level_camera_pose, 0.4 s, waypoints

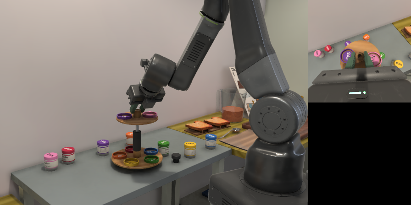R -53 314 1152, -31 71 64, 90 0 44, 26. Camera 1309, 0 24 97, 100 -1 0
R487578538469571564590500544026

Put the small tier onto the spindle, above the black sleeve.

R487586538469571564590500544016
